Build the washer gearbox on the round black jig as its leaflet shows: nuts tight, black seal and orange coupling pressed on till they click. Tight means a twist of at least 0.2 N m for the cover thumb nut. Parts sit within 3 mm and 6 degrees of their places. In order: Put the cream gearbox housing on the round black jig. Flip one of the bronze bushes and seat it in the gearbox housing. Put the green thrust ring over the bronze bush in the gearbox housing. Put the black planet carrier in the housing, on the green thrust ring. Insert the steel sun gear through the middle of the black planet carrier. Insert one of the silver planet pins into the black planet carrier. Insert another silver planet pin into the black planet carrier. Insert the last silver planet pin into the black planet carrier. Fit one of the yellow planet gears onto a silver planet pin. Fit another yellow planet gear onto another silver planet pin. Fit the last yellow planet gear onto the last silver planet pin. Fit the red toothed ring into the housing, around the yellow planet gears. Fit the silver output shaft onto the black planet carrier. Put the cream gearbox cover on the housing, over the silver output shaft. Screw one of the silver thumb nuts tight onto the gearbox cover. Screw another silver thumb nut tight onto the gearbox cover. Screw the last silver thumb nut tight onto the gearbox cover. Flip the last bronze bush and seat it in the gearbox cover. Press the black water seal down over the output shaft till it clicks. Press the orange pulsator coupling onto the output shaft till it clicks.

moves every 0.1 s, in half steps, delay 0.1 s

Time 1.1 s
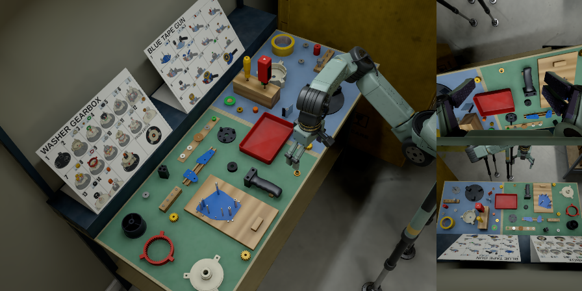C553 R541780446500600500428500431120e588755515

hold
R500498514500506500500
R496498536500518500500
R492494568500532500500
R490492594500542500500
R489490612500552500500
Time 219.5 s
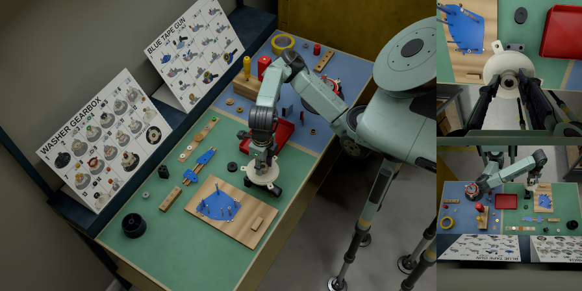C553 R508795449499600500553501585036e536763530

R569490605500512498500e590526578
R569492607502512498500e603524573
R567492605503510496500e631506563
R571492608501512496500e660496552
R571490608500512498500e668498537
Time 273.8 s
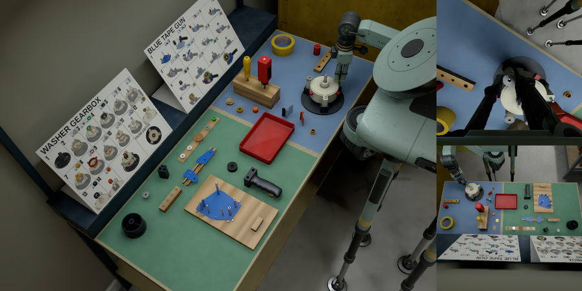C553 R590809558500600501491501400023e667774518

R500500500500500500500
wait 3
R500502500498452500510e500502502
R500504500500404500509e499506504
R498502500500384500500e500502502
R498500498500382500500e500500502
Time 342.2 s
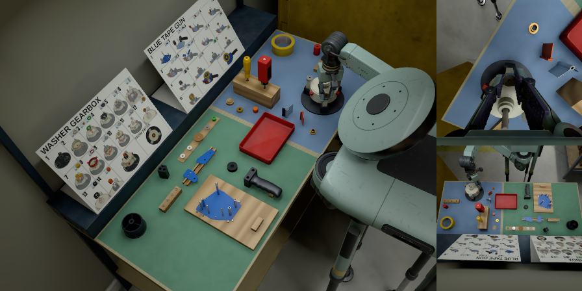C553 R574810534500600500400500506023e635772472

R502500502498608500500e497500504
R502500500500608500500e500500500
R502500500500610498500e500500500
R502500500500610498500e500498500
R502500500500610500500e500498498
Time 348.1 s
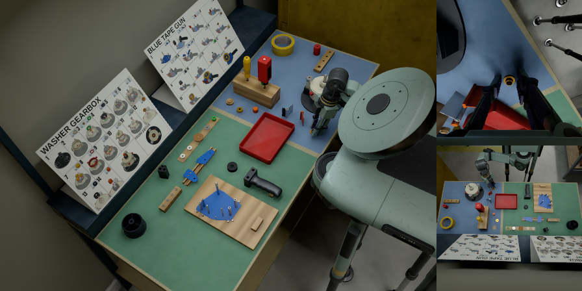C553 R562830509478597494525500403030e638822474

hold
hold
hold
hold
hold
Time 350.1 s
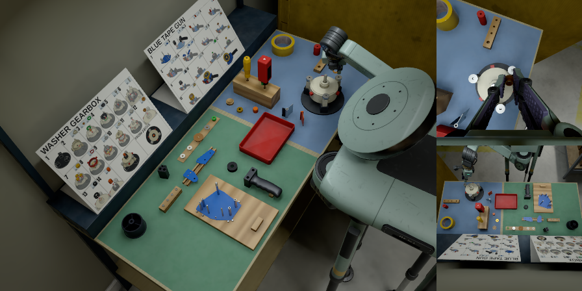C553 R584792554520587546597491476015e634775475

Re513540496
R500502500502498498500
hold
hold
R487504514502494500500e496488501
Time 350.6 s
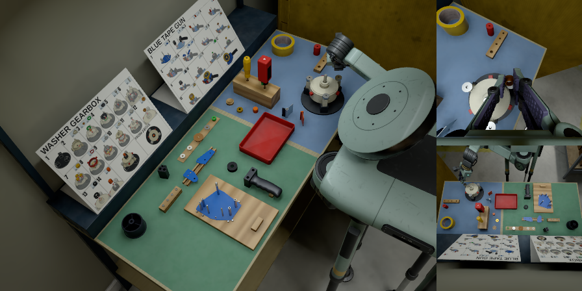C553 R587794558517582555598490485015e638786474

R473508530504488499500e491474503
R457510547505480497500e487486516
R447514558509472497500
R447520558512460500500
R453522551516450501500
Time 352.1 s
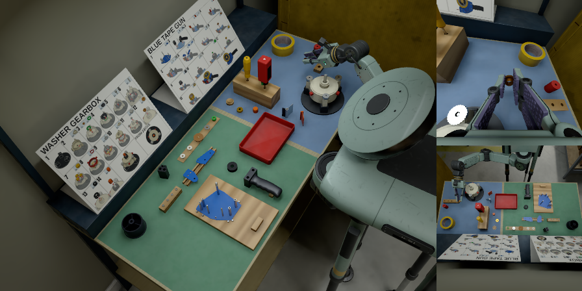C553 R562808583438558553554483582015e635817480

R481546517510444514500
R482558513508448514500
R486566508506456511500
R491564507505464509500
R495550503505478505500
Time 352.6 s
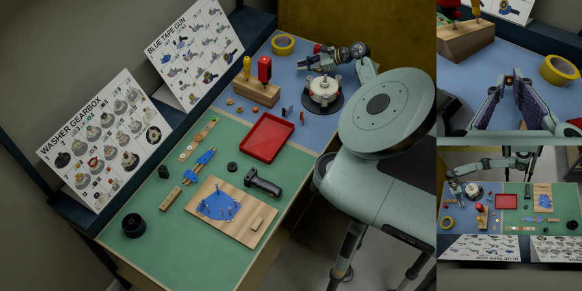C553 R557822587414545521514481597015e623829490

R498534502
R500520500
R500512500500500498500
hold
R500506500
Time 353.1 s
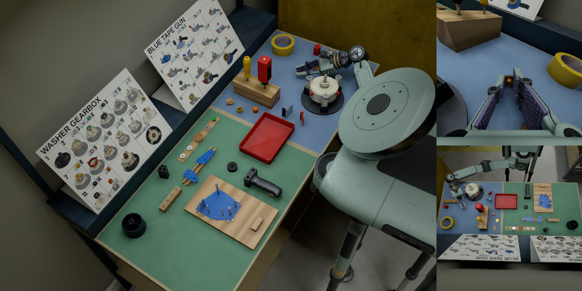C553 R557829587411544516508479597015e619832492

hold
hold
R500500500500500500500
hold
hold
hold
R500500500500500500523
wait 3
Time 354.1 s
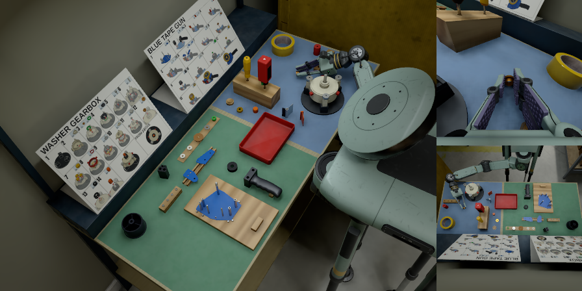C553 R557829587411543516508479597019e619832492

hold
hold
hold
hold
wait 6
R500482500495500495500
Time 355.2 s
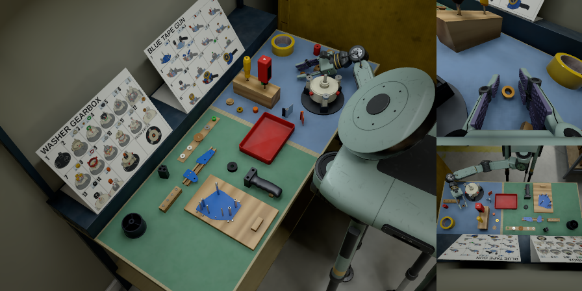C553 R557829587411543516508479597038e619832492

R500466500490500488500
R502468500490502466500
R502484500487502445500
R502492500486502431500
R506498501484504426500
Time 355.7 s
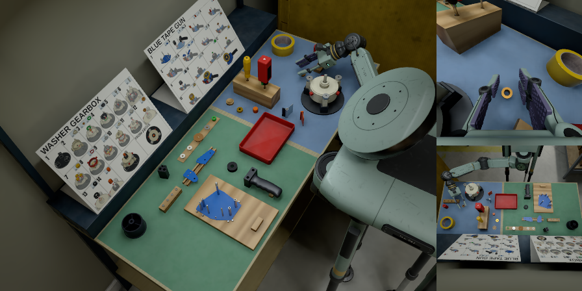C553 R557823587425564513504485599038e619817497

R506496501485506422500
R506496501487506425500
R506494501489506433500
R506498501489508443500
R502508500492508462500
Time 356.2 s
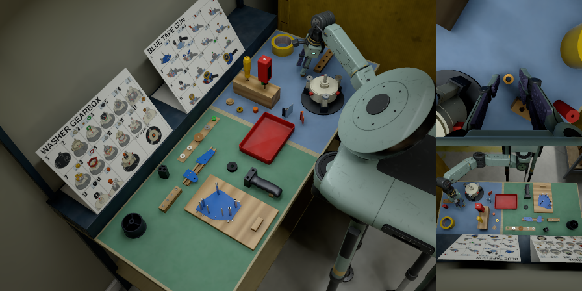C553 R559822587481598504503496600038e605790506

R500518500494508479500e472482507
hold
R500504500
hold
hold
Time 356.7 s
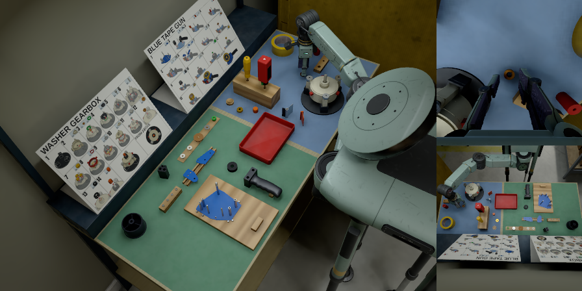C553 R559824587500600500508500600038e598785509

hold
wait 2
R500512500
R498524500
R498526502
R500518502
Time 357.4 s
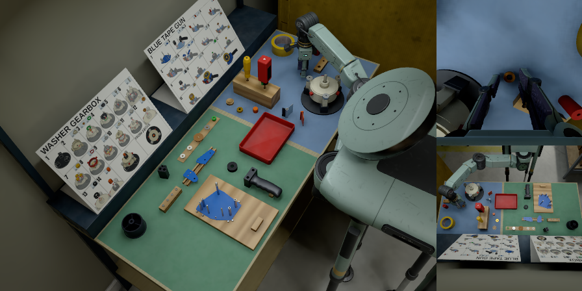C553 R559827587500600500508500600038e599786509

R500510500
hold
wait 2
R500500500500500500476
hold
hold
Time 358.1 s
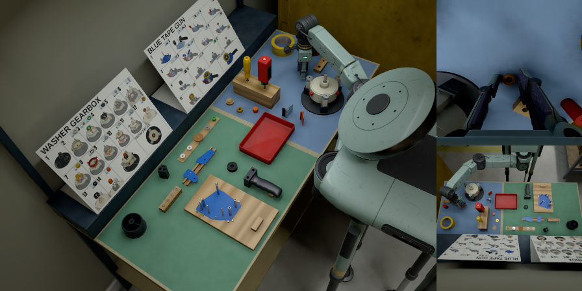C553 R559829587500600500508500600038e599787509

hold
hold
hold
hold
hold
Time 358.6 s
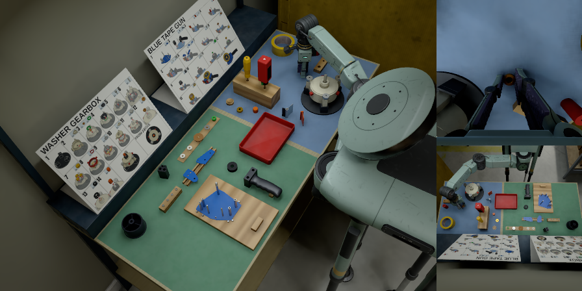C553 R559829587500600500508500600022e599787509

R503488496
R506466489
R513440474e517460483
R518418456e530440469
R524406441e537438462
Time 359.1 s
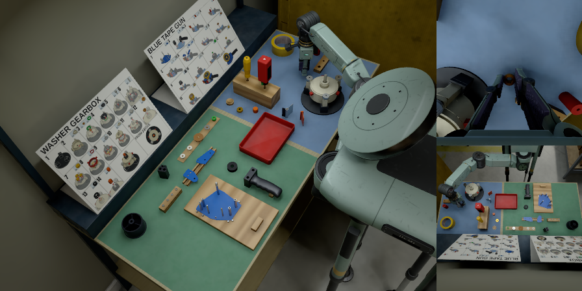C553 R560823585500600500508500600022e601783507

R528400432
R533406425
R537412413
R538428409
R537448415e549488450
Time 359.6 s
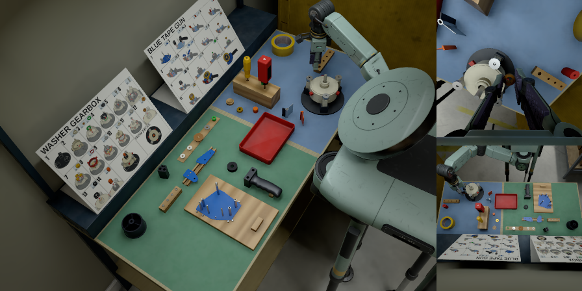C553 R568798566501600501508499600022e614769494

R530474434
R519498459
R507510481e515496484
hold
hold
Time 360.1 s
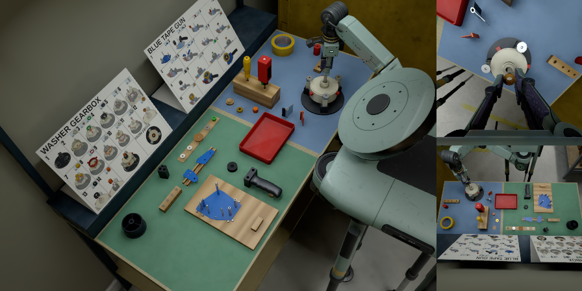C553 R575792551501600500508500600022e623767484

hold
hold
R500500500500500500490
hold
hold
hold
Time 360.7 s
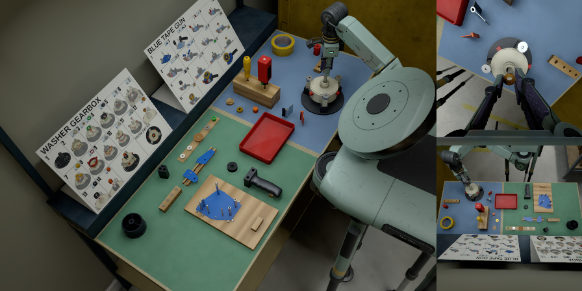C553 R575792551500600500508500600022e623767484

hold
R500502500
R500504502
R500506502500500502500
R500508502
R500510502500500502500
R500510502
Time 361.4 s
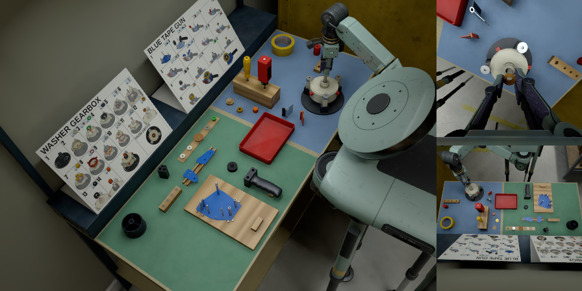C553 R575794551499600500508500600022e624768484

R500510500
R500512500
R500512500
R500512500
R500510498
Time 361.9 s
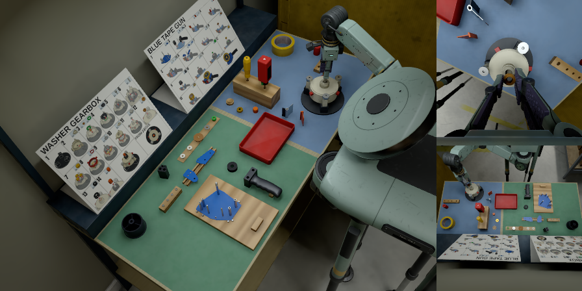C553 R575797551499600500508500600022e625769484

R500510498
R500512500
R500512500
R500512498
R500510498
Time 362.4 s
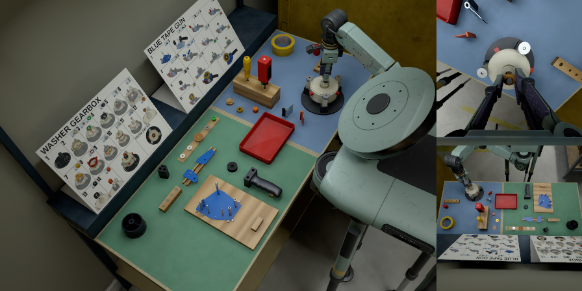C553 R575800551499600500508500600022e626771484

R498510498
R498512500
R500512500
R500510500
R500508500
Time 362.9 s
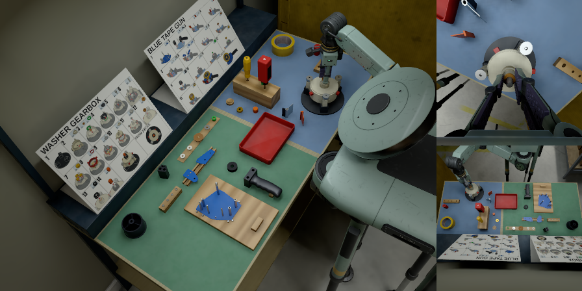C553 R575803551499600500508500600022e627773484

R500508500e501492492
R500508500e502486488
R500508500e502486488
R500506500e501488492
hold
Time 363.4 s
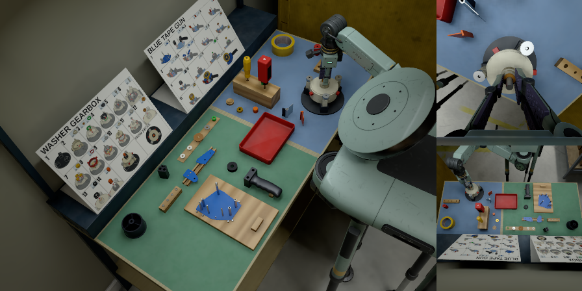C553 R575805551499600500508500600022e627771482

hold
hold
R500504500500500500532
hold
hold
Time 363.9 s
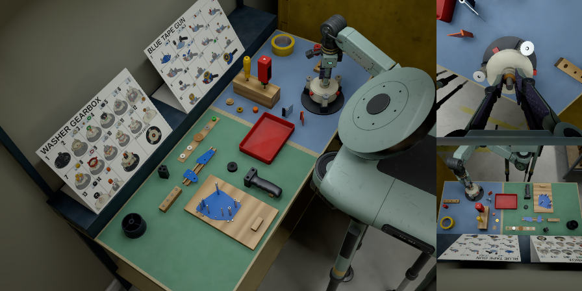C553 R575805551499600500508500600024e627770482

hold
hold
hold
hold
hold
R500486500
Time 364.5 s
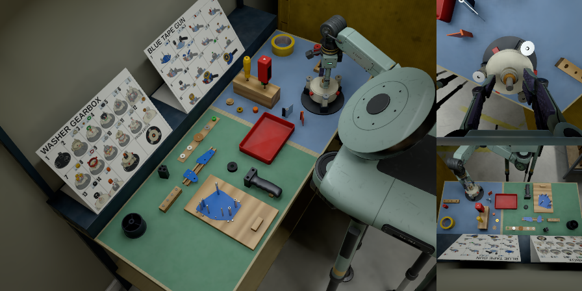C553 R575805551499600500508500600054e627770482

R500464500
R496438497e484488509
R495412495e476494522
R475424479e479490519
R441466453e488498512
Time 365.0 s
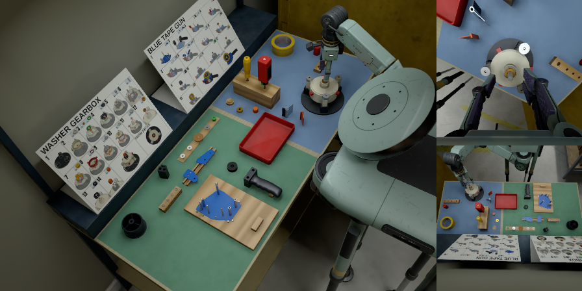C553 R574793550499600500508500600054e624768484

R416502433e494506509
R411524426
R411530426
R411532426
R409534426
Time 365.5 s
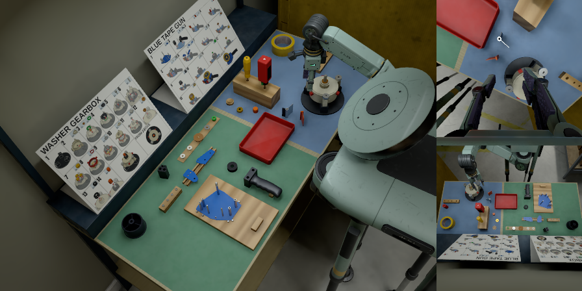C553 R554792534500600501508499600054e622768486

R408534423
R409532426e466498531
R409534426e455496535
R407536425e446502541
R409534426498500500500e440502544
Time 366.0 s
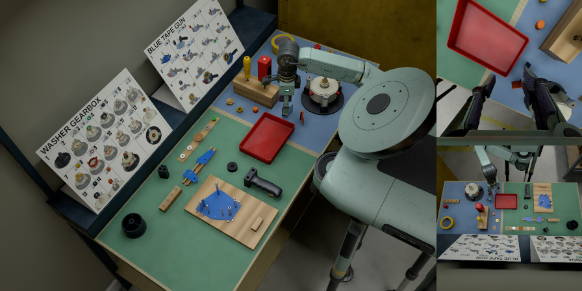C553 R530801514500600501508499600054e614766492

R409532426e428510553
R409532426e419508549
R409534426e414496538
R409534426e410486529
R411532426e396508537
